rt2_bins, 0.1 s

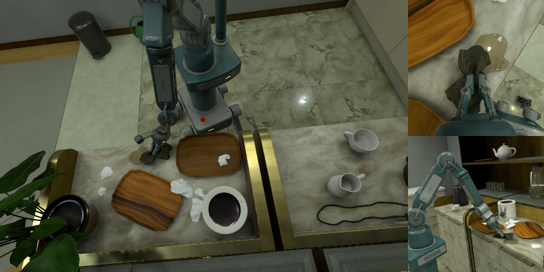R 363 -356 25, 17 -58 -80, -96 -29 1, 6. Base. Camera 734 -227 802, -40 10 -91, 40 91 -8

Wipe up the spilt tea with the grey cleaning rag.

0 128 128 127 128 128 128 228 128 128 128
